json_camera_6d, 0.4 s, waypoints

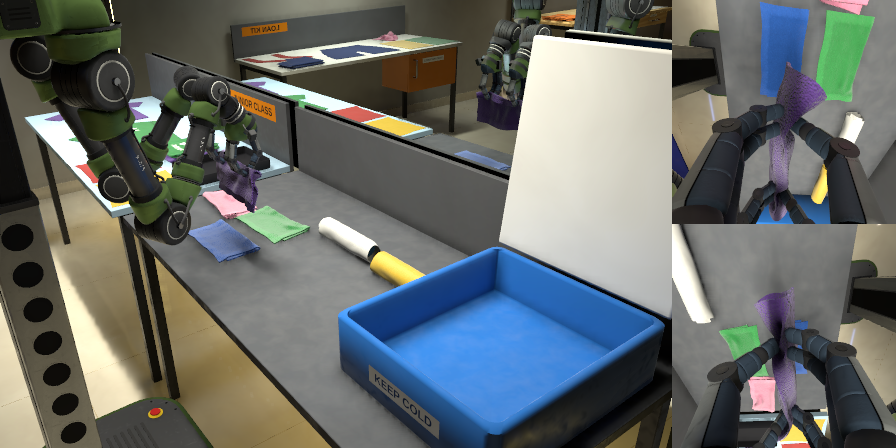R -245 -147 1645, 4 90 42, -80 28 -52, 4, tips 0 -12 145, 12 9 146, -12 9 145. L -324 -190 1745, 4 91 42, 81 -27 52, 3, tips 0 12 146, 12 -8 146, -12 -8 146. Base. Camera 1644, -4 -91 -42
{"right": {"position": [-0.245, -0.147, 1.645], "rotation": [0.593, 0.320, -0.738, -0.804, 0.280, -0.525], "gripper": 0.004, "thumb": [0.000, -0.012, 0.145], "index": [0.012, 0.009, 0.146], "middle": [-0.012, 0.009, 0.145]}, "left": {"position": [-0.324, -0.190, 1.745], "rotation": [-0.583, -0.325, 0.745, 0.812, -0.273, 0.516], "gripper": 0.003, "thumb": [0.000, 0.012, 0.146], "index": [0.012, -0.008, 0.146], "middle": [-0.012, -0.008, 0.146]}, "base": [0.000, 0.000, 0.000]}

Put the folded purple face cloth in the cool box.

{"right": {"position": [-0.244, -0.146, 1.645], "rotation": [0.593, 0.321, -0.738, -0.804, 0.280, -0.524], "gripper": 0.000, "thumb": [0.000, 0.014, 0.131], "index": [0.012, -0.011, 0.137], "middle": [-0.012, -0.009, 0.137]}, "left": {"position": [-0.323, -0.190, 1.745], "rotation": [-0.583, -0.325, 0.744, 0.811, -0.273, 0.517], "gripper": 0.000, "thumb": [0.000, -0.015, 0.131], "index": [0.012, 0.012, 0.136], "middle": [-0.012, 0.011, 0.136]}, "base": [-0.001, -0.125, 0.000]}
